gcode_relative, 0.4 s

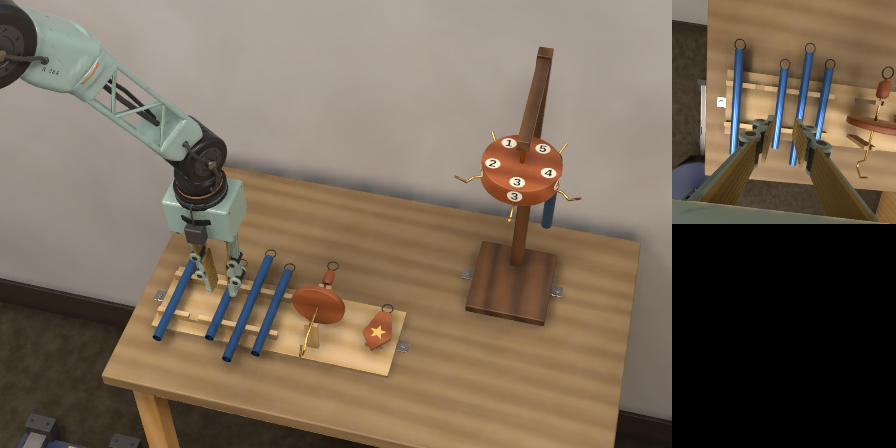R 721 -461 832, 2 -3 -100, -1 -100 3, 32. Camera -459 -1064 2414, 64 21 -74, 27 -96 -3

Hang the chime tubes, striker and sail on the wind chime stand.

G91 G1 X-1.3 Y6.5 Z-11.7 A0.7 B0.8 C0.6 S32.3
